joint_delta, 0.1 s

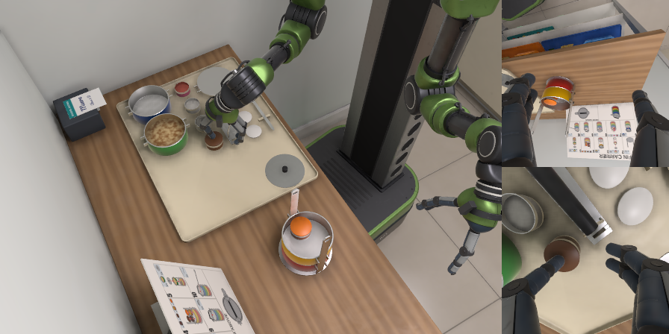R joints -23 1 104 -37 -87 -116, 486 -124 53, 1 0 -100, -70 72 -1, 56, tips 0 -37 145, 12 36 146, -12 35 147. L joints 58 -8 137 16 -85 -161, 342 477 204, 38 -19 -91, 45 89 0, 126, tips 0 75 145, 12 -74 147, -12 -74 147. Torso joints 658. Base. Camera 879 571 1139, -30 -44 -85, -79 62 -4

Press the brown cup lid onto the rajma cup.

R503500488506508503501t500501501i500500500m500500500 L497501499497500502500 B500500500
